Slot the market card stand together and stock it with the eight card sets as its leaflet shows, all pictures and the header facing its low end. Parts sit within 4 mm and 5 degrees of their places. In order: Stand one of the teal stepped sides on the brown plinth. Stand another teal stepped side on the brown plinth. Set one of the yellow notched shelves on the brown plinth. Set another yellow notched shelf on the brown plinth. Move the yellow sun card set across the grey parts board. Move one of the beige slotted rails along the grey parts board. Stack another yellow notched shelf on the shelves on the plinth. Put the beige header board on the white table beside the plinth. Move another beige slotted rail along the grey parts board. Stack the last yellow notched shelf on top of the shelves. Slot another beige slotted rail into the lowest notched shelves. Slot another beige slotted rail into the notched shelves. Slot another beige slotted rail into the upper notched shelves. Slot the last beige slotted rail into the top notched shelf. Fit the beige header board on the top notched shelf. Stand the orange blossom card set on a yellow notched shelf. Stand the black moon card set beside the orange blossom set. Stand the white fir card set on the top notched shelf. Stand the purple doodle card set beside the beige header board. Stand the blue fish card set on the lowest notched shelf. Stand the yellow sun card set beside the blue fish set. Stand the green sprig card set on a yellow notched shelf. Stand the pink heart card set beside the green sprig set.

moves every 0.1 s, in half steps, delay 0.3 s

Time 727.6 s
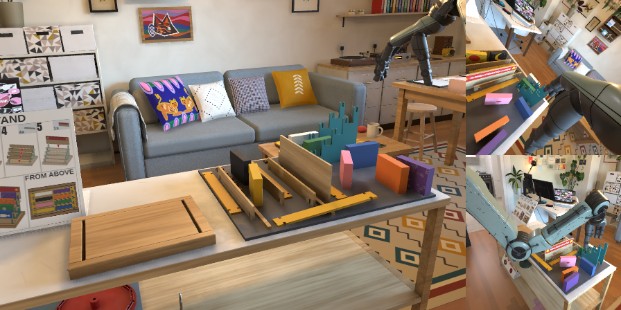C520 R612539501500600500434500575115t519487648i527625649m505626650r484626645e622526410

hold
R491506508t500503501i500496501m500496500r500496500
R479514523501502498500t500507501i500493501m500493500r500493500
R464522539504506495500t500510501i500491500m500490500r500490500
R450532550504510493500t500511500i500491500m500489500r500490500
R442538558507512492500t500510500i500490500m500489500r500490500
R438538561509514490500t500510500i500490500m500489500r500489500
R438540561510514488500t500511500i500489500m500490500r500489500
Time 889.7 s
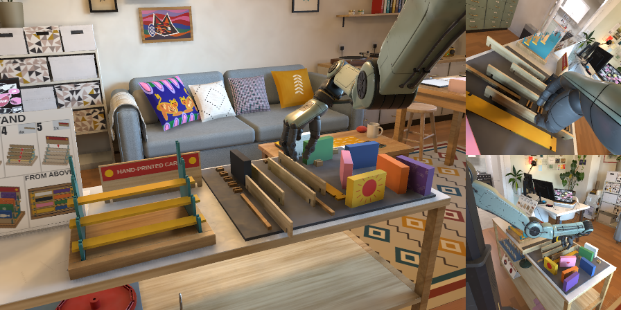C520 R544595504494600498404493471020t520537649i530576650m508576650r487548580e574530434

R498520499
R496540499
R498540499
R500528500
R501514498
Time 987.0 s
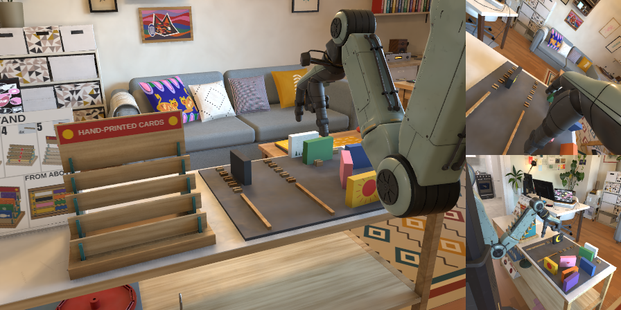C520 R550561472499600501473499596082t520487648i520625648m508553590r487548580e571562380

R602522521
R602524521501502498500
R601528519501504498500
R597532518
R588536519
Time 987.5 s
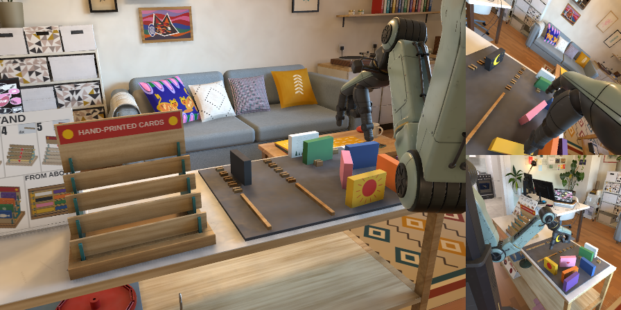C520 R579568479499600500475500597082t520487648i520625648m508553590r487548580e579561383

R569540514
R547542510
R526540505501502498500
R510536501
R502522499
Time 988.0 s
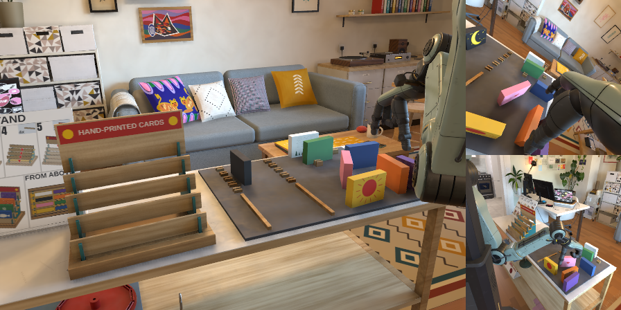C520 R603578483499600500476500597082t520487648i520625648m508553590r487548580e585560385

hold
R498500499501500498500
hold
hold
hold
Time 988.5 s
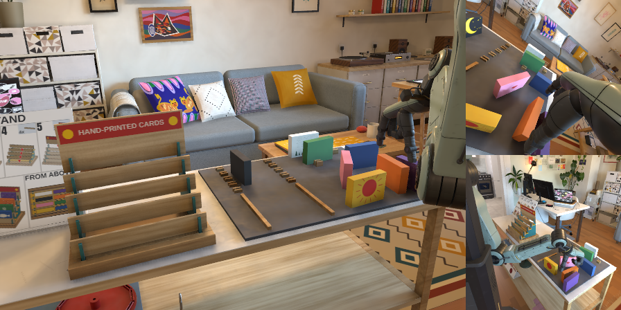C520 R605584484500600500477500597082t520487648i520625648m508553590r487548580e584560383

hold
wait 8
R500522500
R500540500
R500538500
R500528500
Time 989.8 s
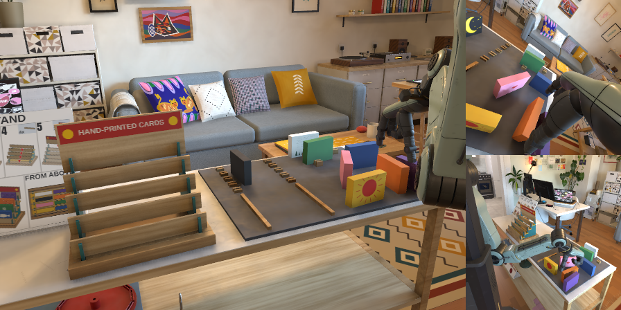C520 R605584484500600500477500597082t520487648i520625648m508553590r487548580e584560383

R500516500
hold
hold
Rt500501501i500492502
Rt500505501i500489502
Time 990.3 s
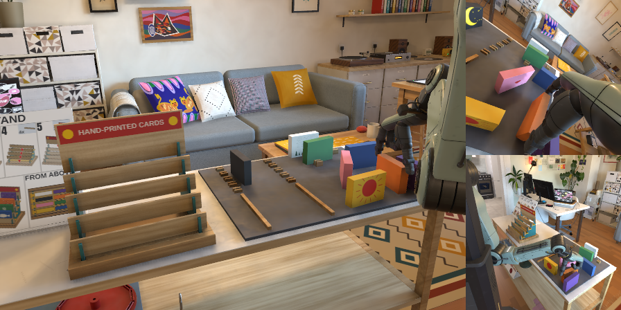C520 R605593484500600500477500597082t520487648i520625648m508553590r487548580e583561381

Rt500504501
Rt500505501i500499500
Rt500506502i500495501m500500499
Rt500516504i500484503m500500496r500500497
Rt500526504i501472502r500500496
Rt500528504i501470502m500500496
Rm500500496r500500496
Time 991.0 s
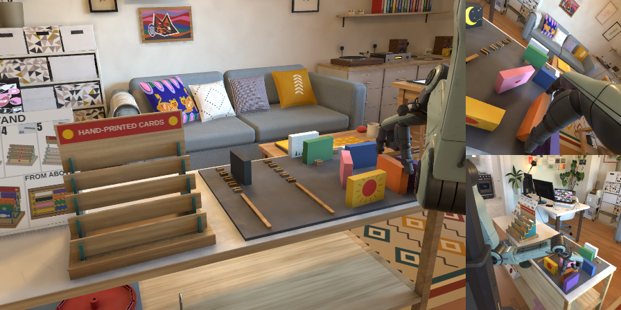C520 R605592484500600500477500597075t520491648i520617650m508553589r487548580e583561381

Rm500500496
Ri502472501m500500496r500500497
Rm500500496r500501497
hold
R500498500m500500497r500501497
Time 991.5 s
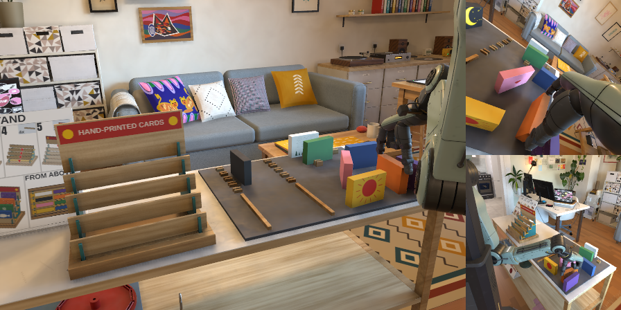C520 R605592484500600500477500597072t519492649i519615651m508553582r487548573e583561381

R500490500m500501497r500501497
R500480500
R500466500
R500456500m500501499r500502499
R500458500
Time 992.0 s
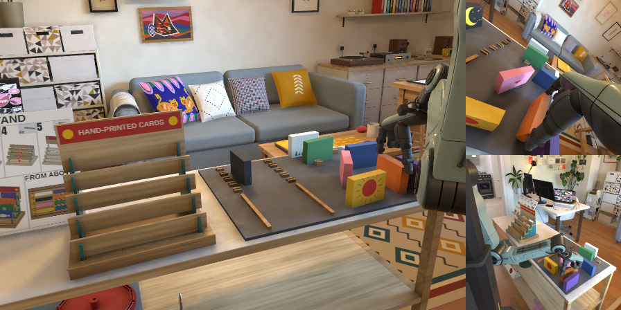C520 R605592484500600500477500597072t519492649i520614650m508553578r487550569e583561381

R500466500
R500482500
R500494500
hold
hold
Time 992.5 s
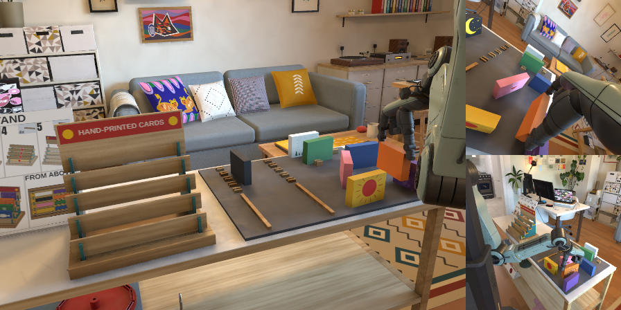C520 R605581484500600500477500597073t519492649i520614650m508555576r487552567e584560384

hold
R500492500e500494500
R500480500e500482500
R500468500e500468500
R500460500e500460500
R500450500e501458502
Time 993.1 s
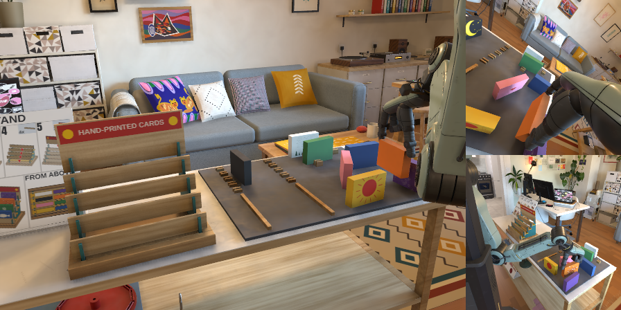C520 R605579484500600500477500597073t519492649i520614650m508555576r487552567e585558384

R500448500e501458504
R500454500e501460502
R500460500e500460500
R501460498e500460500
R501458498e500460500
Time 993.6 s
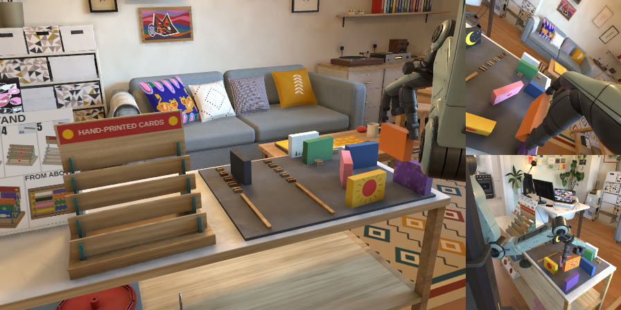C520 R605566484500600500477500597073t519492649i520614650m508555576r487552567e585547385

R498458499e500460500
R500460500e500460500
R500462500e500460500
R500460500e500460500
R500460500e500460500
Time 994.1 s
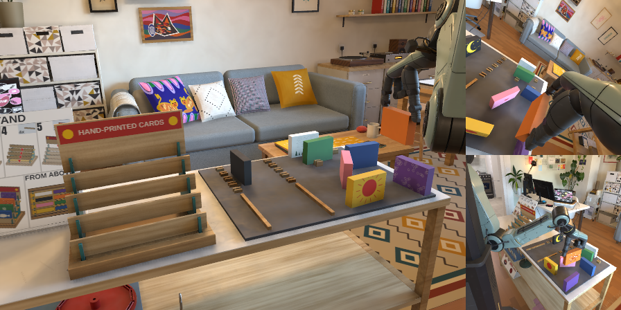C520 R605555484500600500477500597073t519492649i520614650m508555576r487552567e585535385

R500460500e500460500
R500462500e499460498
R500466500e499460496
R499478498e497468495
R499490498
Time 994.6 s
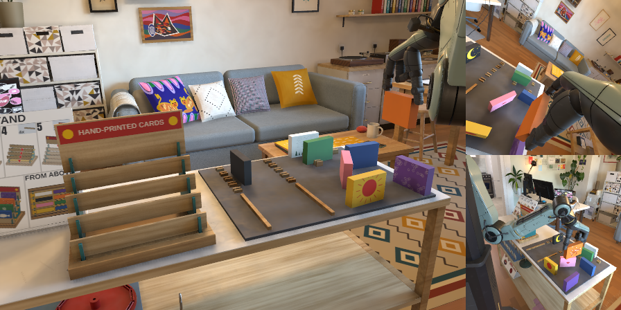C520 R605544484500600500477500597073t519492649i520614650m508555576r487552567e585524385

R500496500
hold
hold
hold
B500500502
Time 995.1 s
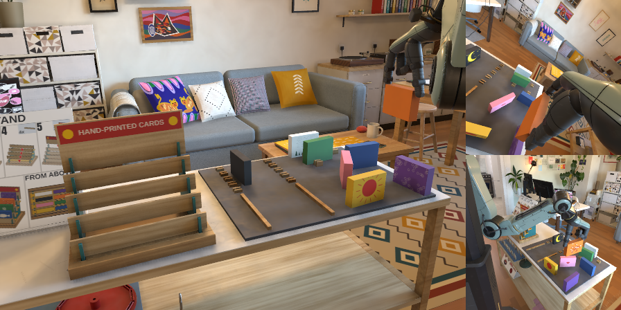C520 R605541484500600500477500597073t519492649i520614650m508555576r487552567e585520384

B500500507
Rt501526504 B500500516
B500500525
R498500499 B500500533
B500500540
R498498499 B500500546
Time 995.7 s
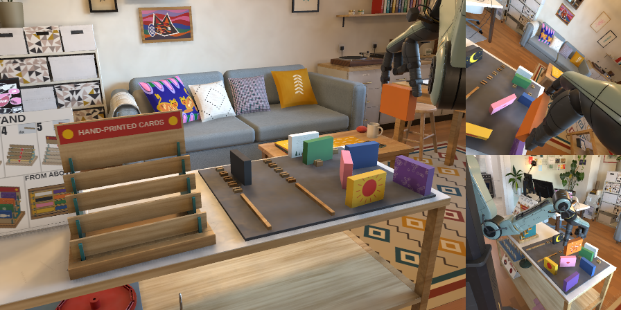C520 R601541484500600500474500596073t519491649i520614651m508555576r487552567e583520384

B500500552
R498498499 B500500557
B500500561
B500500563
B500500564
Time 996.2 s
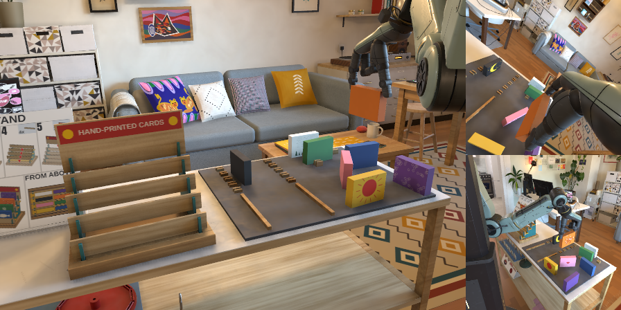C520 R577541484500600500457500590074t519491649i520614651m508555576r487552567e577520382

B500500564
B500500563
B500500560
B500500557
B499500552
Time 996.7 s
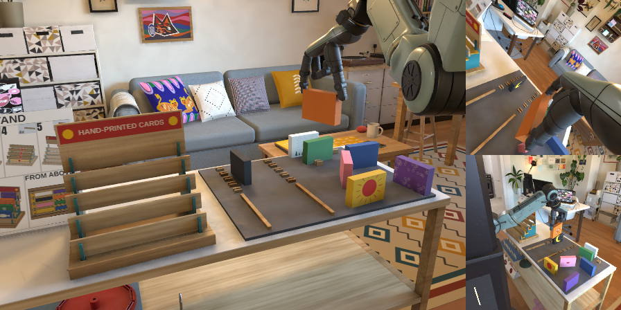C520 R545541476500600500436500577074t519491649i520614651m508555576r487552567e571520377

B499500546
B500500540
R502498501 B500500533
B500500525
B500500517
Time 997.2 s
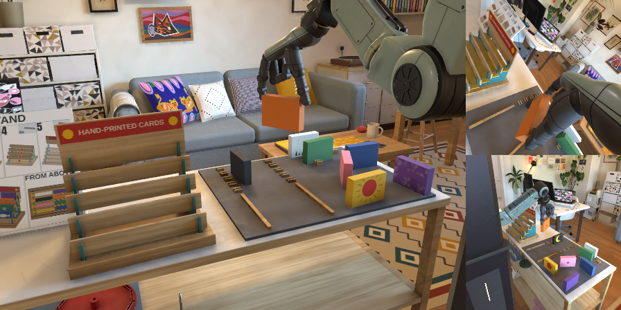C520 R522541464500600500422500563074t520491649i520614651m508555576r487552567e567520373

R504500501 B500500508
B503500501
B509500498
R496498499 B517500497
B525500497
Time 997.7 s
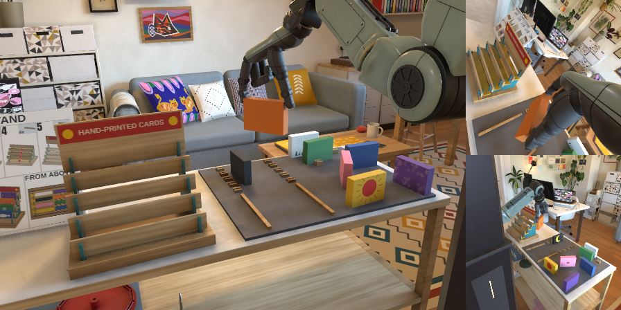C520 R514541459500600500418500557074t520491649i520614651m508555576r487552567e565520371

B532500496
B538500495
B544500495
B550500495
B554500494
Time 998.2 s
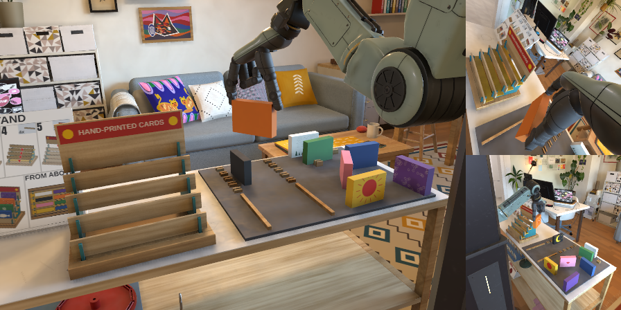C520 R504541453500600500418500557074t520491649i520614651m508555576r487552567e552520364

B557500494
B560500495
B561500494
B560499494
B560499494
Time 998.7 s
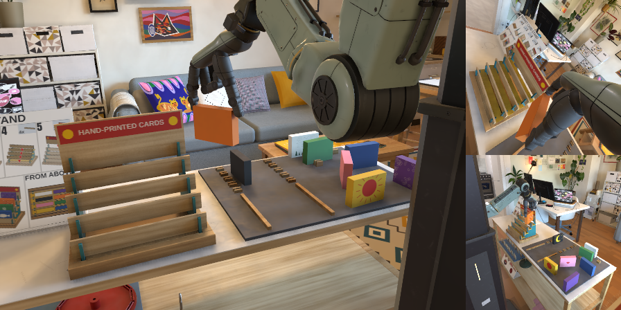C520 R480541440500600500419500559074t520491649i520614651m508555576r487552567e526520350

B558500497
B555500497
B551500495
B546500496
B540500497
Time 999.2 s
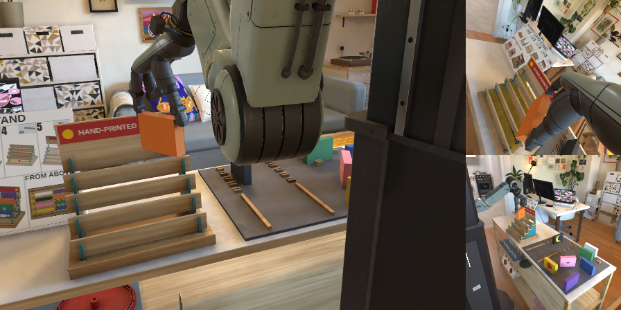C520 R452541426500600500420500560074t520491649i520614651m508555576r487552567e497520335

B533500497
B526500497
B519500498
B511500499
hold
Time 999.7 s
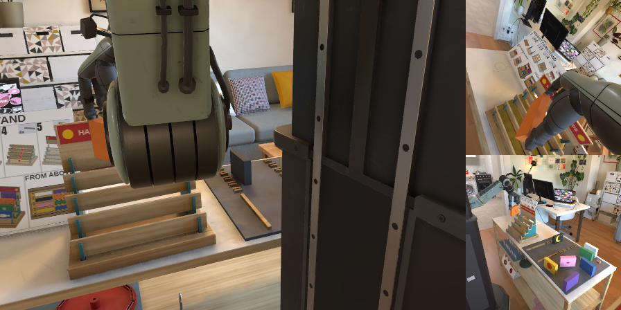C520 R433541417500600500421500562074t520491649i520614651m508555576r487552567e479520326

hold
hold
hold
hold
hold
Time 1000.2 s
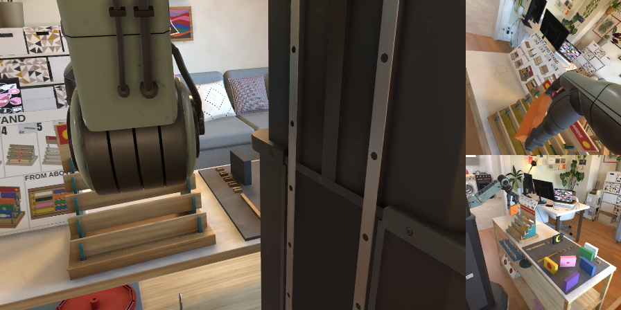C520 R431541416500600500422500562074t520491649i520614651m508555576r487552567e476520325

hold
hold
R511500512500516500500
R519500522500532500500
R522500525500544500500
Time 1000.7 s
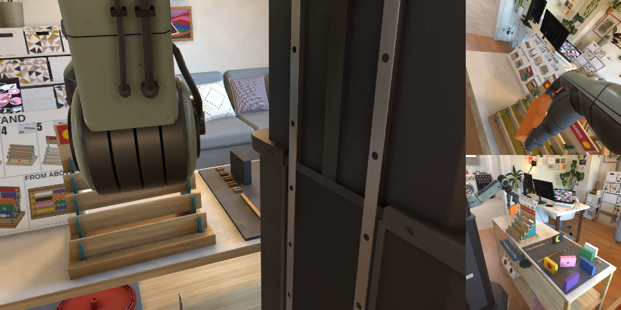C520 R430541416500600500421500562074t520491649i520614651m508555576r487552567e476520325

R524500526500552500500t502527504i501472501
R524500526501554498500
R521500523502554499500
R519500522502554499500
R517500520501554498500
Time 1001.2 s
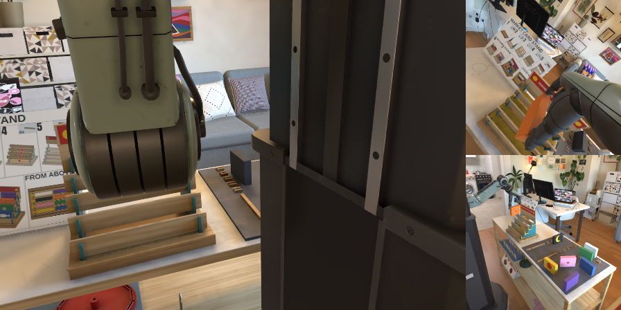C520 R436542422500600499450500586073t520491649i520614650m508555576r487552567e476520323

R517498520501554498500
R517500520501552498500
R517500520500552500500
R515500521500554500500t499526504
R515502519501554498500
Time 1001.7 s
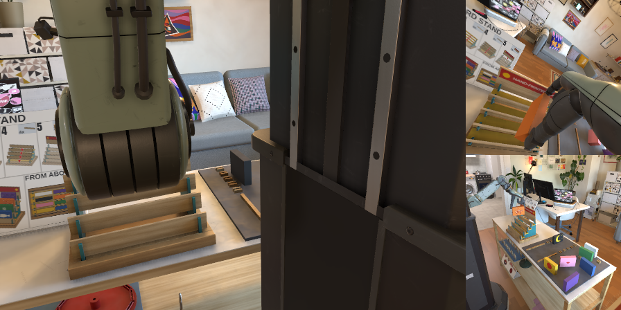C520 R441542427500600500495500600073t521491649i519614650m508555576r487552567e473520324

R517502520501554498500
R517504520501554498500
R517506522501552498500
R517510522499552498500
R517514520499554498500
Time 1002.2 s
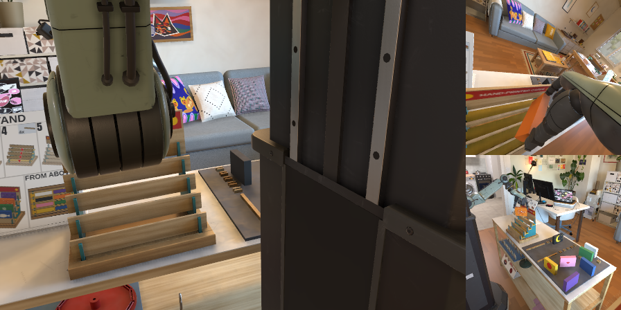C520 R446542434499600500550500587074t520491649i519614650m508555576r487552567e467516333

R518520518500554500500
R514528517500550500500
R509536511501538498500
R503542503501524498500
R501542498500512500500
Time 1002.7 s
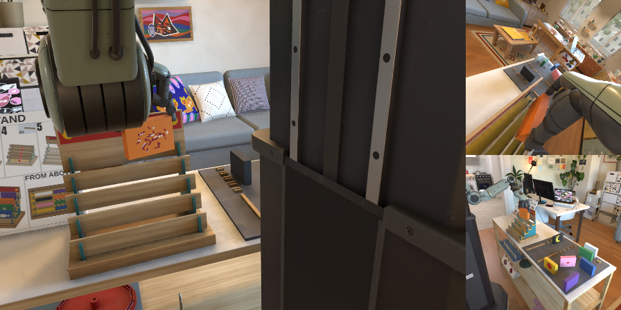C520 R450546439500600500584500555074t520491649i519614650m508555576r487552567e462511343

R500536500
R500520500
hold
hold
R502506501500498500500
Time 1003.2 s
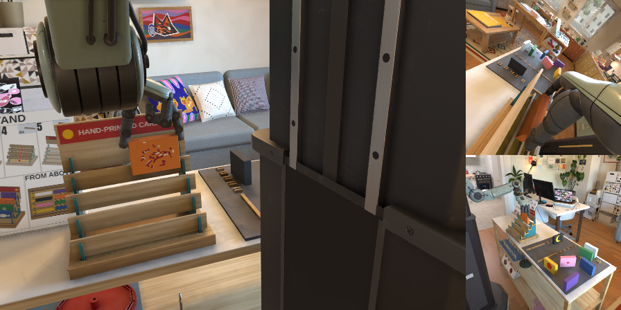C520 R451558440501600500593500536074t520491649i519614650m508555576r487552567e460507347

R502516501498498499500
R502522499498498501500t499527504i502472501
R500522500
R501522498
R500518500
